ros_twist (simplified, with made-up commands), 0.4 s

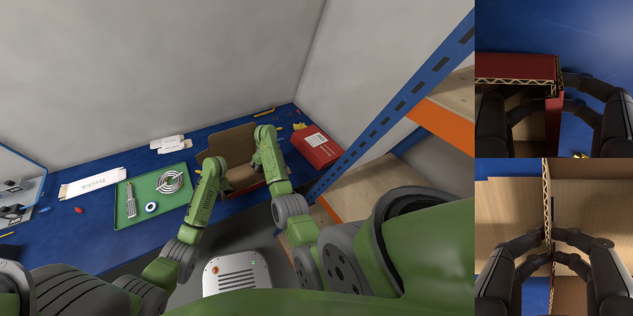R 528 -208 31, -5 -1 -100, -27 96 0, 0, tips 18 -11 148, 18 2 138, -18 7 140, -18 -8 141. L 432 16 4, 0 -1 -100, -25 97 -1, 6, tips 18 11 129, 18 -11 128, -18 -11 128, -18 10 128. Base. Head -10 54. Camera 105 -14 752, 58 -10 -81, -17 -99 0

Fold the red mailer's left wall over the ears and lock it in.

right_twist: {linear: {x: -0.022, y: 0.094, z: 0.000}, angular: {x: 0.01, y: -0.01, z: -0.02}}
right_gripper: {position: 0.000}
right_thumb: {thumb_x: 0.000, thumb_y: 0.000, thumb_z: 0.000}
right_index: {index_x: 0.000, index_y: 0.000, index_z: 0.000}
right_middle: {middle_x: 0.000, middle_y: 0.000, middle_z: 0.000}
right_ring: {ring_x: 0.000, ring_y: 0.000, ring_z: 0.000}
left_twist: {linear: {x: -0.020, y: 0.094, z: 0.000}, angular: {x: 0.01, y: -0.01, z: -0.02}}
left_gripper: {position: 0.000}
left_thumb: {thumb_x: 0.000, thumb_y: 0.000, thumb_z: 0.000}
left_index: {index_x: 0.000, index_y: 0.000, index_z: 0.000}
left_middle: {middle_x: 0.000, middle_y: 0.000, middle_z: 0.000}
left_ring: {ring_x: 0.000, ring_y: 0.000, ring_z: 0.000}
cmd_vel: {linear: {x: 0.000, y: 0.000}, angular: {z: 0.000}}
head: {pan: 0.00, tilt: 0.00}
